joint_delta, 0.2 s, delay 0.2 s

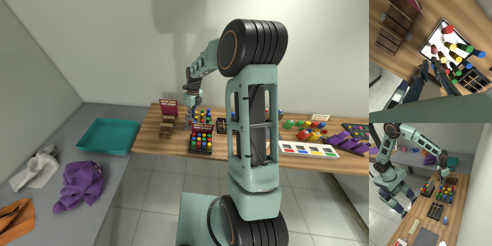R joints -12 36 8 93 -6 52 -32, 536 160 119, -1 0 -100, 80 -60 0, 15. Torso joints 397. Base. Camera -3 144 679, 65 7 -76, 11 -99 0

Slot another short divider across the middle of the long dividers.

R445523526462473513420500 T501 B500500500
